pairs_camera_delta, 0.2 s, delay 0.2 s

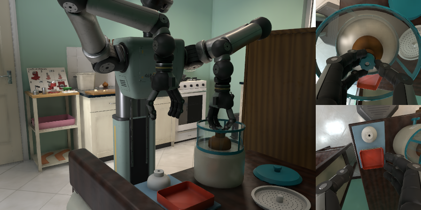R 21 31 939, 0 98 18, 85 -10 52, 64, tips 0 -42 145, 23 40 146, 0 40 146, -23 40 146. L 249 93 1069, 0 98 17, 72 12 -69, 25, tips 0 20 144, 23 -12 144, 0 -23 147, -23 -7 142. Base. Camera 1252, 0 -98 -18

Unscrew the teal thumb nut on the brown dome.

R: position x=+0 y=-1 z=+1 rotation rx=-0.1 ry=+0.0 rz=+0.0 grip=+1 thumb thumb_x=+0 thumb_y=+0 thumb_z=+0 index index_x=+0 index_y=+0 index_z=+0 middle middle_x=+0 middle_y=+0 middle_z=+0 ring ring_x=+0 ring_y=+0 ring_z=+0 | L: position x=+1 y=-1 z=+5 rotation rx=+0.1 ry=-49.9 rz=-9.1 grip=-15 thumb thumb_x=+0 thumb_y=-23 thumb_z=-10 index index_x=+0 index_y=+4 index_z=-2 middle middle_x=+0 middle_y=+19 middle_z=-6 ring ring_x=+0 ring_y=+0 ring_z=+0 | base forward=+0 left=+0 turn_left=+0.0
